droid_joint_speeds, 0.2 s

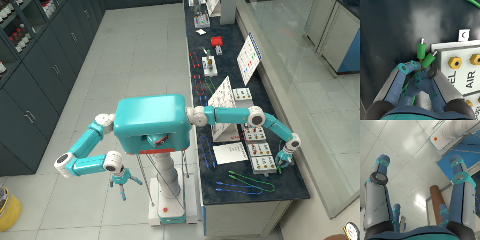R joints 90 43 -52 103 102 -110 -8, 401 -120 1186, 0 0 -100, 0 100 0, 126, tips 0 -73 123, 72 0 123, 0 72 123, -72 0 123. L joints 19 94 -90 46 -4 61 -128, 181 773 865, 21 -23 -95, 64 -70 32, 0, tips 0 -16 97, 6 0 123, 0 16 73, -10 0 125. Torso joints 512. Base. Camera 942 216 2226, -67 -4 -74, 4 100 -8

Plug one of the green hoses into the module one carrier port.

[0.00, 0.00, 0.00, 0.00, 0.00, 0.00, 0.00, 0.00, 0.000, 0.000, 0.000, 0.000, 0.000, 0.000, 0.000, 0.000, 0.000, 0.000, 0.000, 0.000, 0.00, 0.00, 0.00, 0.00, 0.00, 0.00, 0.00, 1.00, 0.000, 0.000, 0.000, 0.009, 0.000, 0.009, 0.000, 0.000, 0.000, 0.034, 0.000, -0.014, 0.000, 0.000, 0.000, 0.00]
